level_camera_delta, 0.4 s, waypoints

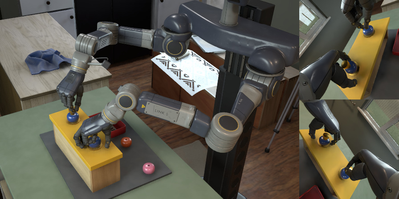R -249 760 1093, 0 100 0, -49 0 -87, 0, tips 20 42 121, 17 52 123, 7 45 62, -10 43 56, -22 41 51. L -162 805 956, -1 100 1, 100 1 -4, 65, tips 14 -6 124, 23 -84 126, 6 -87 125, -10 -41 64, -21 -39 58. Base. Camera 957, 2 54 84, 100 -3 0

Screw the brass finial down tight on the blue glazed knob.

R501480496500500500500t495496503i499502502m499499512r500497510l501498508 L501516499499500499501t501499500i500497500m500500501r500500500l501500499
